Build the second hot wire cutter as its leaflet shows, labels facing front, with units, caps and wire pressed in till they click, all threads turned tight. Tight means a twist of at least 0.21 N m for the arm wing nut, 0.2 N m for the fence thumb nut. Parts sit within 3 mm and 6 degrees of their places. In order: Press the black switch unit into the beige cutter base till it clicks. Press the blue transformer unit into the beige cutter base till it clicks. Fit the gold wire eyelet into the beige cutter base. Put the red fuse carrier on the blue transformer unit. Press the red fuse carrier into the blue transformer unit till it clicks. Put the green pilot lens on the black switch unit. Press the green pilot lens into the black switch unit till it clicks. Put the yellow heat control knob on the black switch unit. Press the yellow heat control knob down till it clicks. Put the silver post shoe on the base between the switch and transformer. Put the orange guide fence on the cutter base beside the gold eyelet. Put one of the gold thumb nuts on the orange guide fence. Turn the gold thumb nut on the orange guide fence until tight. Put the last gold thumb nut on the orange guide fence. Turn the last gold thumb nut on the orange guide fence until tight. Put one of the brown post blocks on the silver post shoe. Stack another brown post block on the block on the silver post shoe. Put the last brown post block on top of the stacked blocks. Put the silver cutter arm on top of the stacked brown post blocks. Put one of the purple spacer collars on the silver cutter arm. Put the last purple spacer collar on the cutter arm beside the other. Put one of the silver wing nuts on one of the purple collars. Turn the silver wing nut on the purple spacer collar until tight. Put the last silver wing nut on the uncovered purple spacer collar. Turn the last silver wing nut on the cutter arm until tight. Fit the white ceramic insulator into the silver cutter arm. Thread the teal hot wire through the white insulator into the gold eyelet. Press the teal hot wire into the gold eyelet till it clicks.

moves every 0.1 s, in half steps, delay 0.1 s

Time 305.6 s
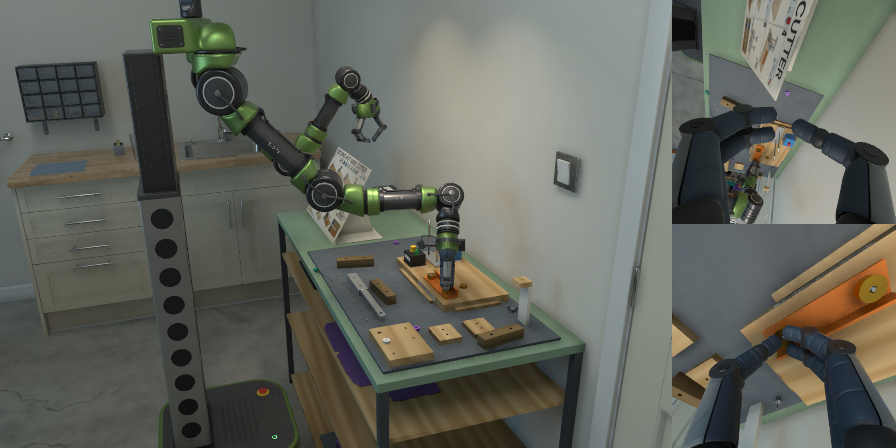C520 R574677617501600500528500596003t500488646i512508645m488509646e492610634 L529604756506599490586500551015t500516630i512485631m488484630e455615746

R493486495499540504500i500506503m500501502
R495486497498476502500
R497488496498424500500i500504501
R496494501498390500500i500499499m500500499
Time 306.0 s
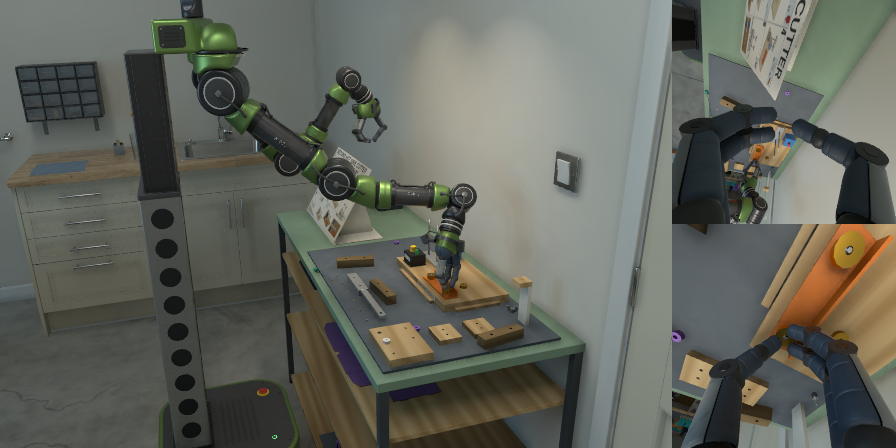C520 R573675616499600499556501583006t500489646i512513648m488510648e498604633 L529604755506599490586500551015t500516630i512485631m488484630e455615746

R496494501498378500500i500497498
R496496501498374500500m500500499
R498498500498374498500
R500498500500374498500
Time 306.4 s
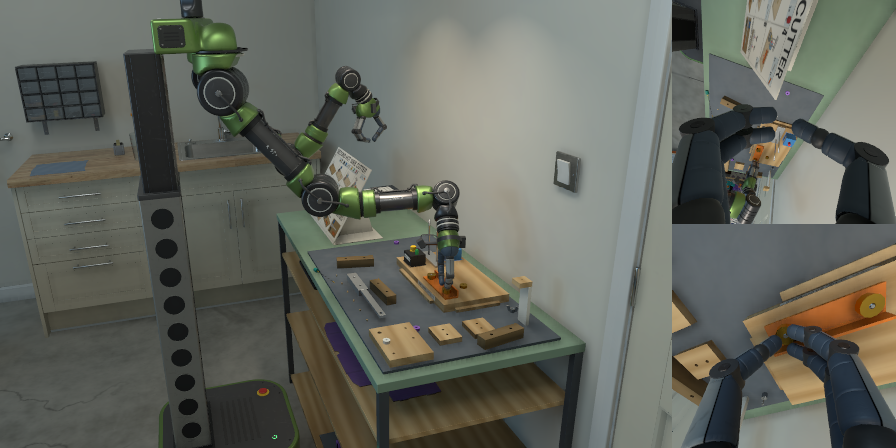C520 R573675616500600499491501600005t500489646i512511647m488510647e485616634 L529604755506599490586500551015t500516630i512485631m488484630e455615746

R500498500500374498500i500499500
R498498500500374498500
R498500500500382498500
R498508502499416496500
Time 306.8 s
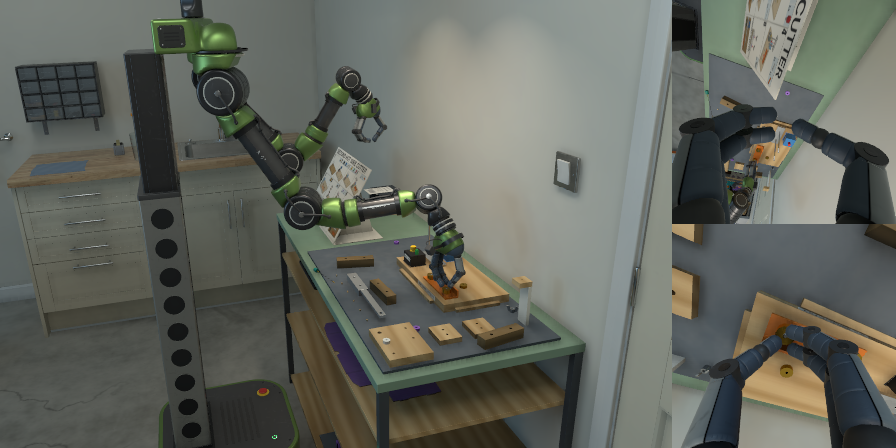C520 R574675616500600499424501566004t500489646i512510647m488510647e474624632 L529604755506599490586500551015t500516630i512485631m488484630e455615746

R500518500500464498500
R498518500500528500500
R496510499502580500500
R496510501502612500500
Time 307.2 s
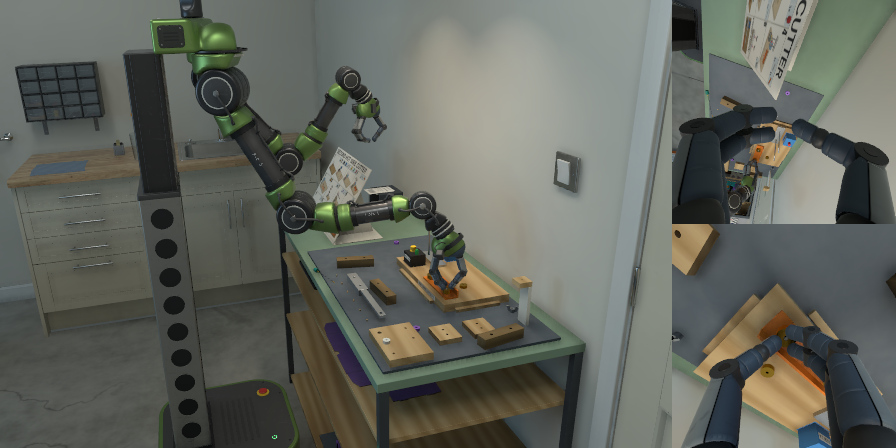C520 R574676616501600499408502540004t500489646i512510646m488510646e471625631 L529604755506599490586500551015t500516630i512485631m488484630e455615746

R498508500500624500500
R498508500498628500500
R498508498498630500500i500503501m500500501
R498508498498630500500i500504502
